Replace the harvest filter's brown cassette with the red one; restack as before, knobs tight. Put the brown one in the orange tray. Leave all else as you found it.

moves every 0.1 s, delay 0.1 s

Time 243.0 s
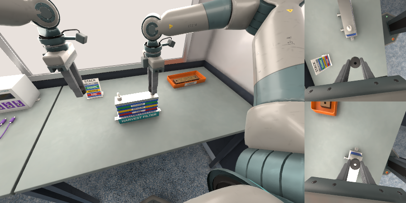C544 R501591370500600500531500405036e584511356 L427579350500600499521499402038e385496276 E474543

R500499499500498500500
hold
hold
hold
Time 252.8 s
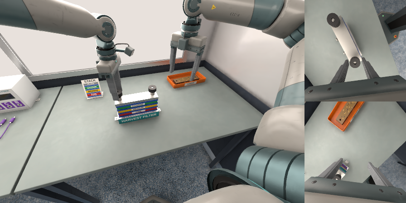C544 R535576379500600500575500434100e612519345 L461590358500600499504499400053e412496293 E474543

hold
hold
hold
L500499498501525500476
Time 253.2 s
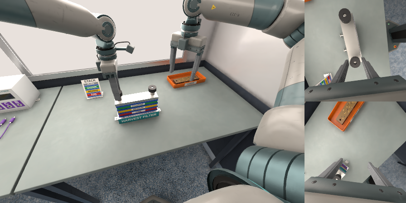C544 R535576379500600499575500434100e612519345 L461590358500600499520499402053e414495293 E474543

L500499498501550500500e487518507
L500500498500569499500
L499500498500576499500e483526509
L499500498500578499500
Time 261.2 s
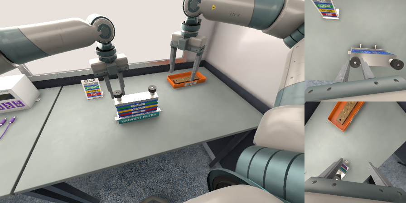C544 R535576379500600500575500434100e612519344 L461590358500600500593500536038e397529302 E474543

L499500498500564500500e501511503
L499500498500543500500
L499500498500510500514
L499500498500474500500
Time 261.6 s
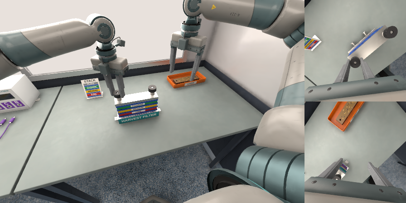C544 R535576379500600499575500434100e612519344 L461590358500600500594500465038e397532302 E474543

L500500498500447500500e502492499
L500499499500432500500
L500499499500427500500
L500498499500425500500e502489498
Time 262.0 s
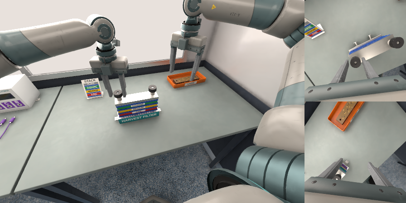C544 R535576379500600500575500434100e612519344 L461591358500600500600500506052e397530302 E474543

L500499499500424500500
L499498499500424500500e504486498
L500499498500424500500
L500499498500424500500e504486497
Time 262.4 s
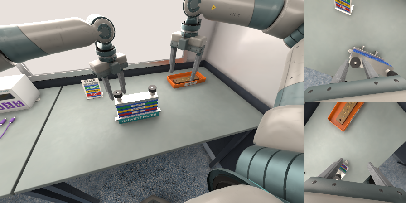C544 R535576379500600499575500434100e612519344 L461591359500600500553500585052e398525301 E474543

L500499498500424500500
L500499498500424500500e506485498
L499499499500425500500
L499498499500424500500e507483497
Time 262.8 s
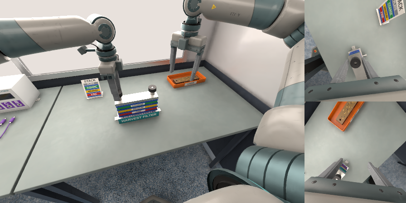C544 R535576379500600499575500434100e612519344 L461590358500600500482499598052e398521300 E474543

L499498499500422500500
L499498498500421500500e509481497
L500499498500420500500
L500499498500421500500e510481496
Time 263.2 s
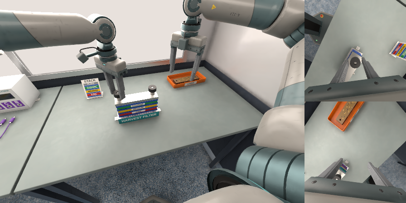C544 R535576379500600499575500434100e612519345 L461590358499600500408499540052e401514298 E474543

L500499499500421500500
L500499499500421500500e513480495
L500498499500420500500
L499498498500420500500e515478494
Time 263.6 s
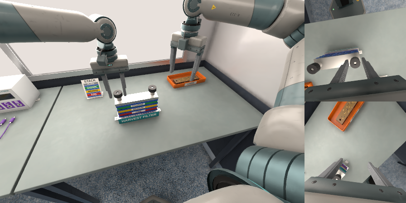C544 R535576379500600499575500434100e612519345 L461590358499600500407499464052e404509297 E474543

L499498498500420499500
L499499499500421500500e517477494
L500499499500424500500
L500499499500443500500
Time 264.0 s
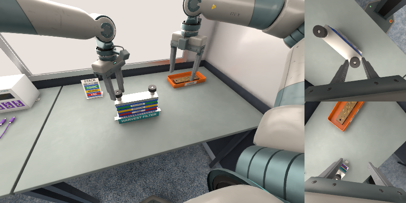C544 R535576379500600500575500434100e612519345 L461590358500600499470499405052e408501295 E474543

L500499499500467500500
hold
L499499498
hold
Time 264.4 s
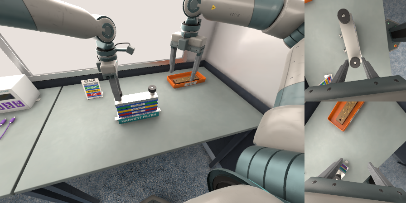C544 R535576379500600499575500434100e612519345 L461590359500600499519499402052e412497294 E474543

hold
L500499498501525500477e495509503
L499499499501549500500
L499500499500569500500e485523508
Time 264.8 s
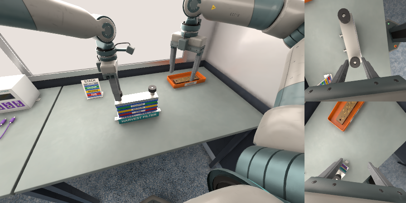C544 R535576379500600500575500434100e612519345 L461590358500600499515499401052e411497294 E474543

L499500498500576500500
L499500498500578500500e485526509
L499500498500579500500
L499500498500579500500e488526508
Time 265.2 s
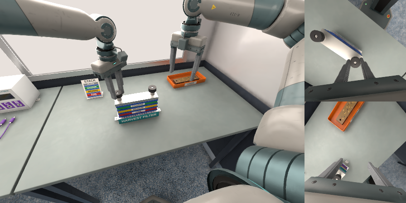C544 R535576379500600500575500434100e612519344 L461590358499600500431499427038e405506296 E474543

L499500498500579500500
L499500498500579500500e491524507
L499500498500579500500
L499500498500579500500e493522507
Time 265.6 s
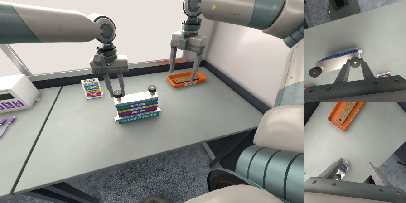C544 R535576379500600499575500434100e612519344 L461590358499600500400499507038e401513298 E474543

L499500498500579500500
L499500498500579500500e495520506
L499500498500579500500
L499500498500578500500e497519505
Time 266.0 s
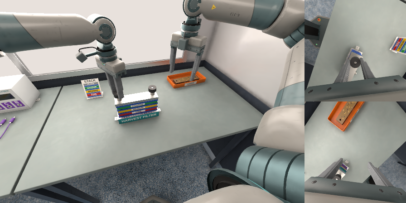C544 R535576379500600500575500434100e612519344 L461590358500600501434499575038e399518299 E474543

L499500498500577500500
L499500498500576500500e498517505
L499500498500575500500
L499500498500575500500e499515504
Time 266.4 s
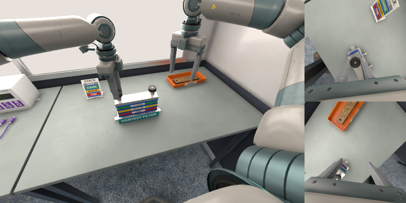C544 R535576379500600499575500434100e612519344 L461590358500600500515500599038e398524300 E474543

L499500498500575500500
L499500498500576500500e500514504
L499501498500576500500
L499501498500575500500e501513504
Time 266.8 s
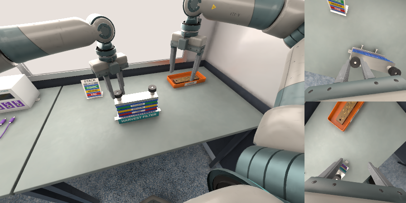C544 R535576379500600499575500434100e612519344 L461590358500600500589500545038e397529302 E474543

L499501498500575500500
L499501498500564499500
L499501498500543499500
L499501498500510499515e501501501
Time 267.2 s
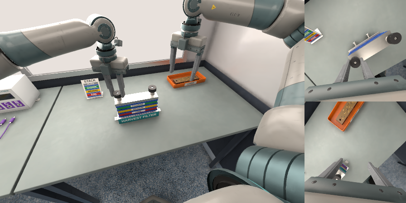C544 R535576379500600499575500434100e612519344 L461590359500600500595500469038e397533303 E474543

L499500498500474500500
L499500498500447500500
L500499499500432500500
L500499499500427500500e501490498
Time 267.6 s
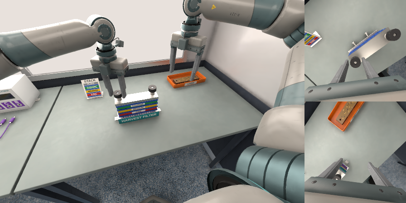C544 R535576379500600499575500434100e612519344 L461591358500600500599500486053e397531302 E474543

L500499499500425500500
L500498498500424500500
L500499498500424500500e503488498
L500498499500424500500
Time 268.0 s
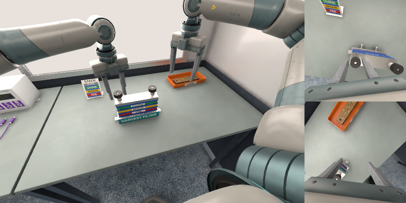C544 R535576379500600500575500434100e612519345 L461591358500600500577500563053e397528302 E474543

L500499499500424500500e504485497
L500499499500424500500
L499498499500424500500e505484497
L499499498500425500500
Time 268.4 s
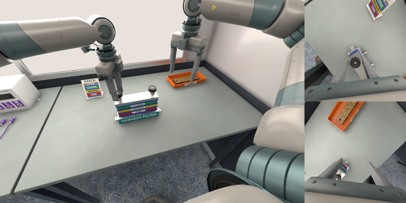C544 R535576379500600499575500434100e612519344 L461591359500600500503500600053e398523300 E474543

L499498498500425500500e506484497
L500499498500425500500
L499498499500423500500e508483497
L500499499500422500500
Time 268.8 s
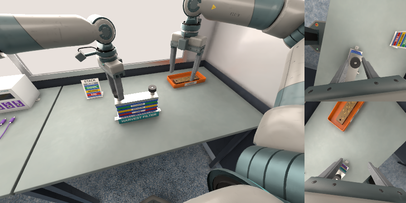C544 R535576379500600499575500434100e612519345 L461591358500600500427499569053e399518299 E474543

L499499499499421500500e510481496
L500499498499421500500
L499498498500420500500e512479496
L500499498500420500500
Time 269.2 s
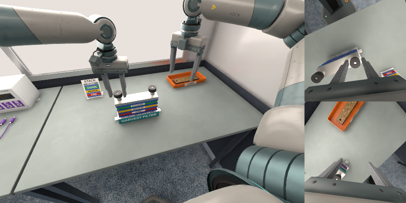C544 R535576379500600499575500434100e612519344 L461591359499600500401499488053e402511298 E474543

L500499498500421500500e514479495
L500499499500421500500
L499498499500421500500e518477494
L500498499500422500500
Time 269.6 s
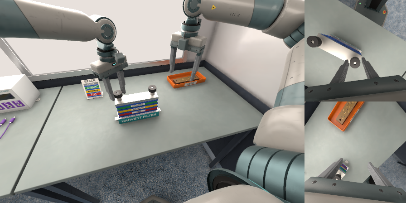C544 R535576379500600499575500434100e612519345 L461591358500600499447499415053e406504296 E474543

L500498499500440500500
hold
L499499498500485500500
hold
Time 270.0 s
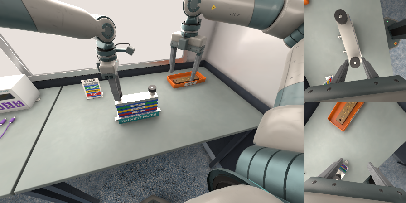C544 R535576379500600500575500434100e612519345 L461590358500600499516499401053e411498294 E474543

hold
hold
hold
L500500499501523500476e496508504
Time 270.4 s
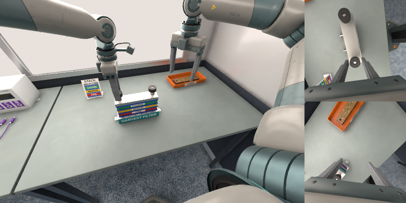C544 R535576379500600500575500434100e612519345 L461590358500600499520499402053e411498294 E474543

L499500499501546500500
L499500499500565500500e486522508
L499500498500572499500
L499500498500574499500e486525508
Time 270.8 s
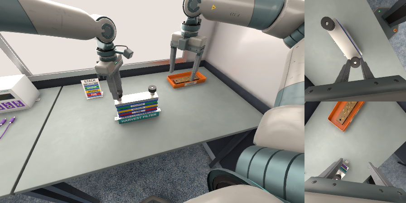C544 R535576379500600499575500434100e612519344 L461591358499600500472500404036e408501295 E474543

L499500498500574500500
L499500498500574500490
L499500498500574500500e490524507
L499500498500574500500
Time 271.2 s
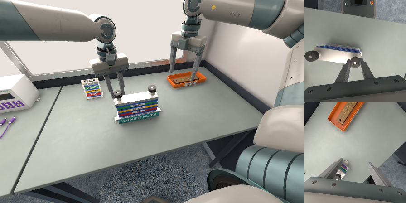C544 R535576379500600499575500434100e612519344 L461590358499600500406499466036e403510297 E474543

L499500498500574500500e492521506
L499500498500574500500
L499500498500574500500e494520506
L499500498500573500500
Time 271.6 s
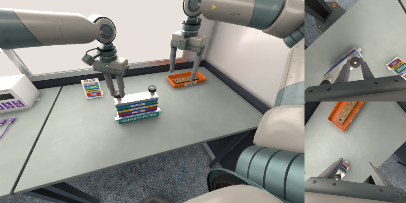C544 R535576379500600500575500434100e612519344 L461591358499600500407499537036e401515298 E474543

L499500498500573499500e495519505
L499500498500574499500
L499500498500574499500e496518504
L499500498500574499500
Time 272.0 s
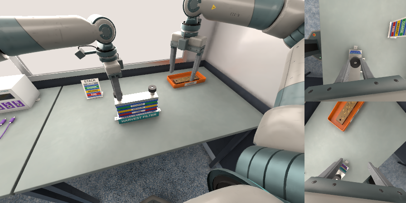C544 R535576379500600499575500434100e612519344 L461591358499600500464499593036e399520300 E474543

L499500498500574499500e497517504
L499501498500574500500
L499501498500574500500
L499501498500574499500e499515504
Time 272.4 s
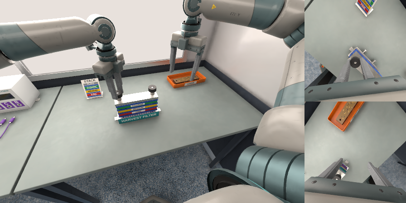C544 R535576379500600500575500434100e612519344 L461591359500600500544500590036e397525301 E474543

L499501498500574499500
L499501498500574499500
L499501498500572499500e500514504
L499501498500559499500
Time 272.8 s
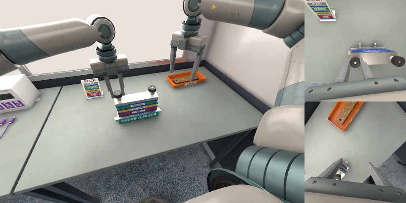C544 R535576379500600500575500434100e612519344 L461591359500600500596500528036e397529302 E474543

L499501498500545499500
L499501498500533499500
L499501498500528499500
L499501498500526499500
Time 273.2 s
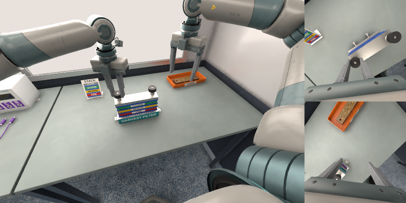C544 R535576379500600500575500434100e612519345 L461591359500600500597500475036e397533303 E474543

L499501498500525499500
L499501498500518500500
L499501498500512500500
L499499499500499500500
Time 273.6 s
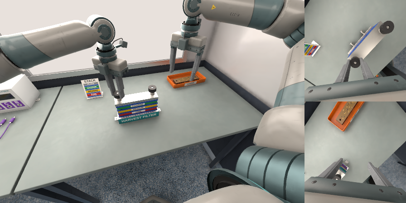C544 R535576379500600499575500434100e612519345 L461591359500600500590500456036e397534303 E474543

hold
L499499499500495500500
hold
hold
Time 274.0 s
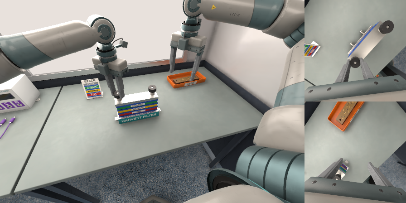C544 R535576379500600500575500434100e612519345 L461591359500600500590500456036e397534303 E474543

L499499499500498500534
hold
hold
L500496498
